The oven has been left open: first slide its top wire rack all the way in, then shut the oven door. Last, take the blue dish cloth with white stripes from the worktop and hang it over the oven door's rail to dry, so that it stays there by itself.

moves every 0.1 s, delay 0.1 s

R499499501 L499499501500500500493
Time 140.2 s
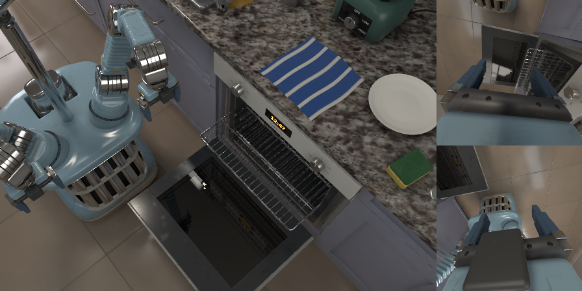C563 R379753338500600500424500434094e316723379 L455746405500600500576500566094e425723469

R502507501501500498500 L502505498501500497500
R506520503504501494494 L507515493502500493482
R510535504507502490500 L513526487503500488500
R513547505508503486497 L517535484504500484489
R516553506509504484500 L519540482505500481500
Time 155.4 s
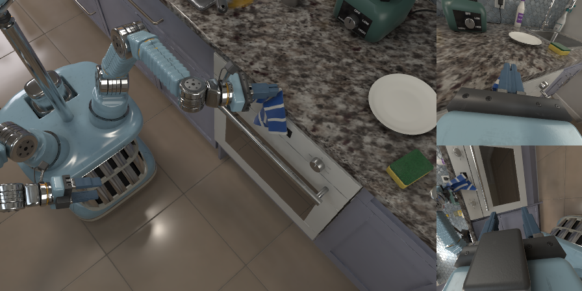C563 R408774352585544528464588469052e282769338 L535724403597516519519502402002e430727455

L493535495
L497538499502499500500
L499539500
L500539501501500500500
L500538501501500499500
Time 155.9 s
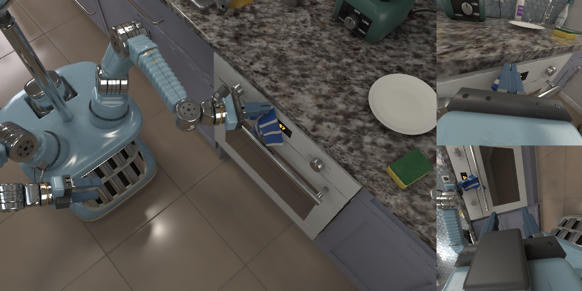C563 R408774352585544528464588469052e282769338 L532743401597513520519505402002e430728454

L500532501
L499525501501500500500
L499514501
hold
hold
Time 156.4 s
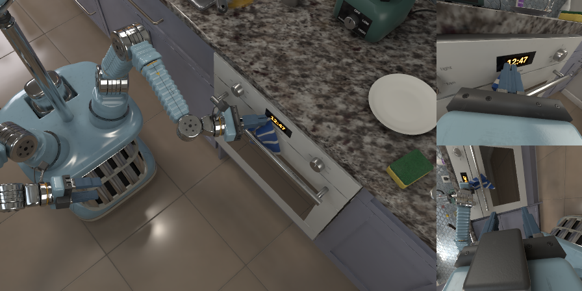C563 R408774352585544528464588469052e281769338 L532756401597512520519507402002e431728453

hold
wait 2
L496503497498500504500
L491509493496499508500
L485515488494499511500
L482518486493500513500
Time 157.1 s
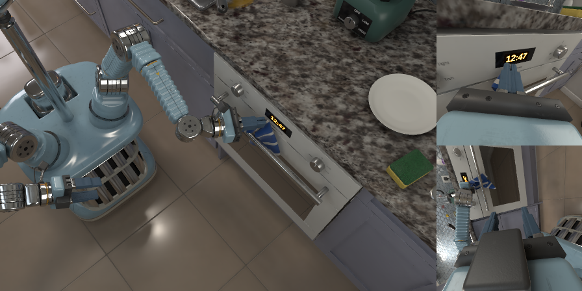C563 R408774352585544528464588469052e281769338 L531758399596518520519505402002e430728452

L481520485494500513500
L481521485495500512500
L482523485497500509500
L483524487498500507500
L488527490499500505500
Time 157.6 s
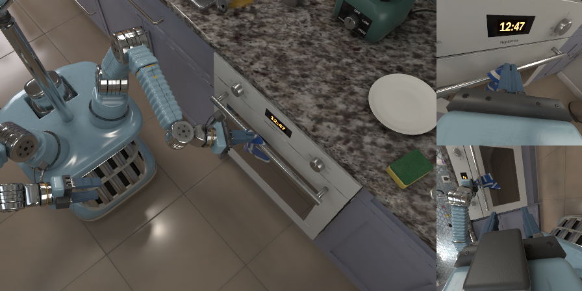C563 R408774352585544528464588469052e282769338 L522769391591538517519500402002e430729450

L493528495
L498529499
L500529501
L501525503
L501519502
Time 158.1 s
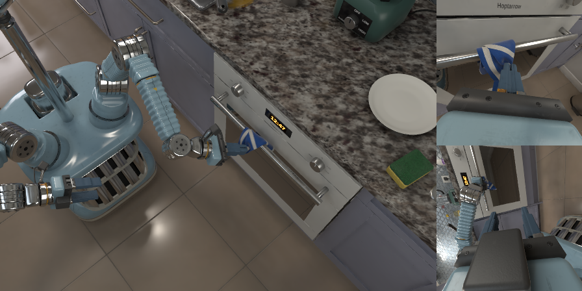C563 R408774352585544528464588469052e281769338 L518783388589542517519500402002e431731445

L500511501
hold
hold
L500498501
hold
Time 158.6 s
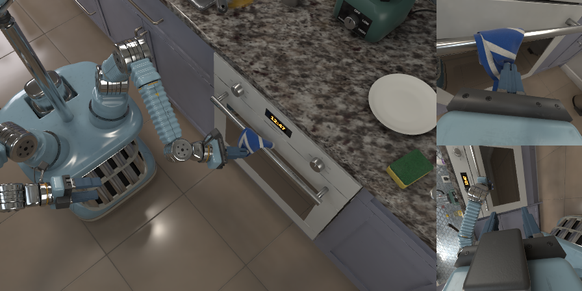C563 R408774352585544528464588469052e281769338 L519789389589542517519500402002e431732444

hold
hold
hold
hold
hold
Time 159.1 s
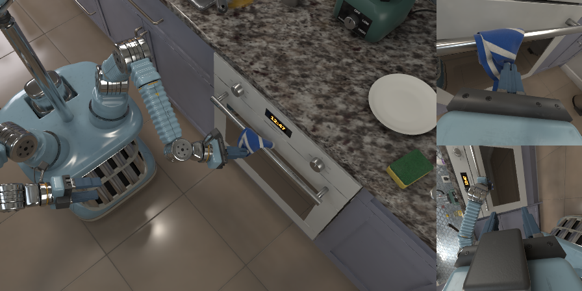C563 R408774352585544528464588469052e281769338 L519789389589542517519500402002e431732444

hold
L500498501500500500538
hold
hold
L500499501
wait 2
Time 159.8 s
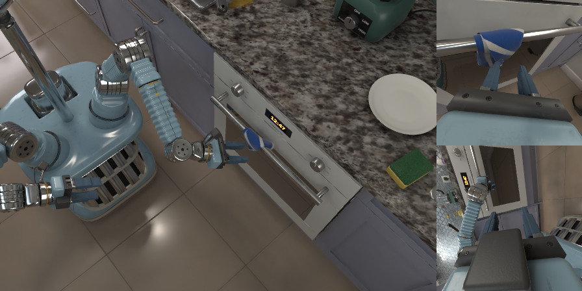C563 R408774352585544528464588469052e281769338 L519789389589542517519500402040e431732444

L497497500
L492495499
L485492498
L480490496
L473487493
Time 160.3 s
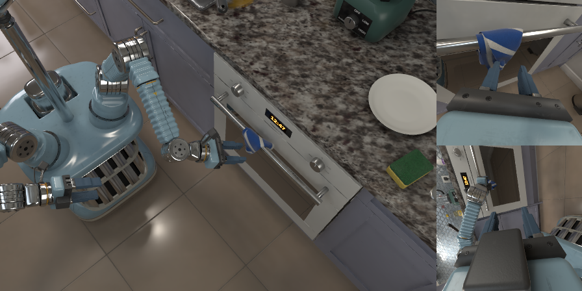C563 R408774352585544528464588469052e281769338 L516788388589542517519500402040e430731444

L465485489
L459483487
L457483486
L460485488
L468488490
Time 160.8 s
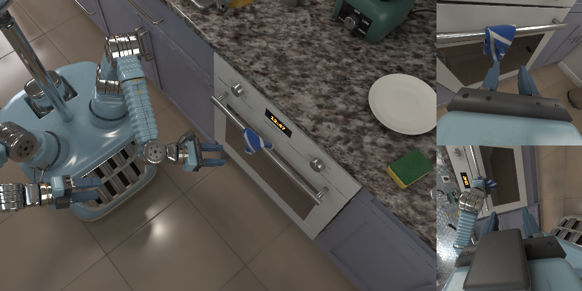C563 R408774352585544528464588469052e282769338 L498781382589542517518500402040e424728445

L478491493
hold
hold
hold
hold
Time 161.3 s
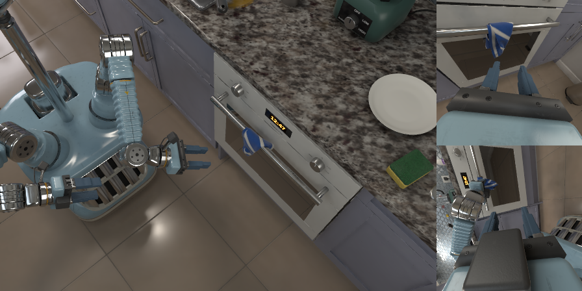C563 R408774352585544528464588469052e282769338 L488777379589542517519500402040e421728444

hold
hold
hold
hold
hold
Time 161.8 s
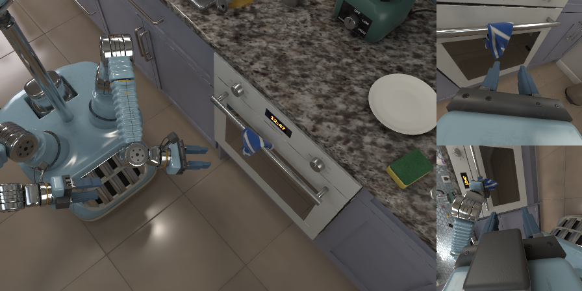C563 R408774352585544528464588469052e281769338 L489777379589542517519500402040e421728444

hold
hold
hold
hold
hold
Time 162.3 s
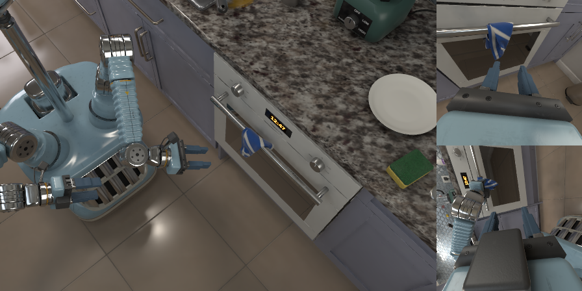C563 R408774352585544528464588469052e282769338 L489777379589542517519500402040e421728444

hold
hold
hold
hold
hold
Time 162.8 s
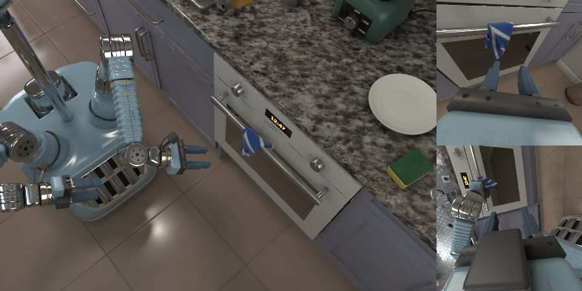C563 R408774352585544528464588469052e282769338 L489777379589542517519500402040e421728444

hold
hold
hold
hold
hold
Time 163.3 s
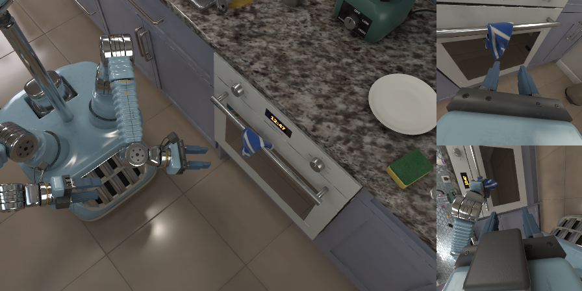C563 R408774352585544528464588469052e282769338 L489777379589542517519500402040e421728444

done
